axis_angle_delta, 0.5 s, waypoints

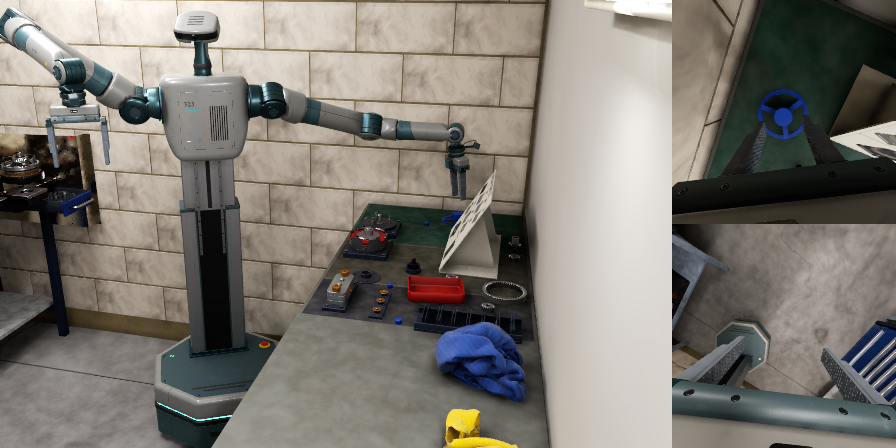R 467 -379 415, 0 0 -100, 0 -100 0, 128. L 126 992 113, 2 13 -99, 100 3 2, 60. Base. Camera 2400 -96 880, -91 23 -34, 24 97 1

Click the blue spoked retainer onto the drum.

right position: -0.1 0.0 0.0
left position: -0.1 0.4 -4.7; rotation: -0.56 0.83 0.05 1.5
base: 0.0 0.0 0.0
